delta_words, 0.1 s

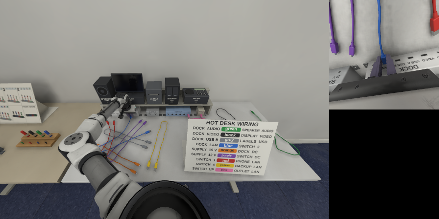R -267 630 601, -1 97 24, -100 -1 -1, 13. Base. Head 0 43. Camera 660, 0 68 73, 100 0 0

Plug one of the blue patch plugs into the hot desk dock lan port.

R right 0 tipaway 0 open 12
